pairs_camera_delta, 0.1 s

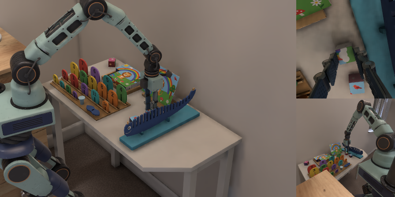R 12 45 2208, -2 83 56, 56 47 -68, 35. Base. Camera 1312, 1 -83 -55

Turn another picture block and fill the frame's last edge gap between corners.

position x=+0 y=+0 z=+0 grip=-10
